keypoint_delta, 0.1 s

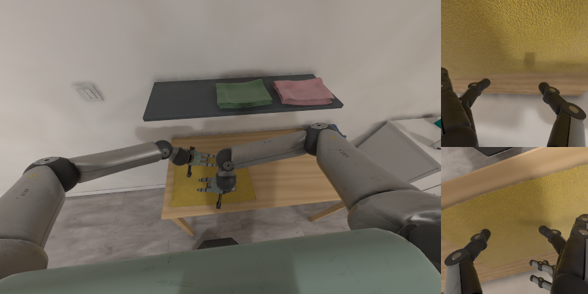R 0 697 284, -8 96 26, -99 -11 9, 84, tips 0 -52 145, 23 100 131, 0 50 147, -23 102 129. L -123 700 461, 19 84 51, -97 8 23, 84, tips 0 52 145, 23 -103 129, 0 -50 147, -23 -103 129. Base. Head -6 52. Camera 765, 0 79 61, 100 0 0

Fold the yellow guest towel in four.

R487503488509494514498500500t500500500i500503497m500500500r500499501 L531501500474497495487502519t500500500i500501500m500501500r500500501 B500500500 E500499
